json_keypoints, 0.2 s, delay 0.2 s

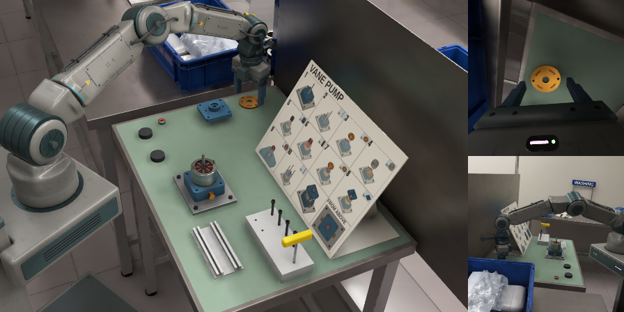R 748 -69 30, -1 0 -100, -7 -100 0, 84. Base. Camera -439 -954 1047, 60 47 -65, 63 -78 1
{"arm": {"points": [748.4, -69.2, 150.5, 751.4, -17.3, 30.5, 743.7, -120.8, 30.4]}, "base": [0.0, 0.0, 0.000]}

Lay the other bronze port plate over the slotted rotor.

{"arm": {"points": [750.1, -69.6, 133.6, 754.0, -17.5, 13.8, 746.3, -120.9, 13.4]}}
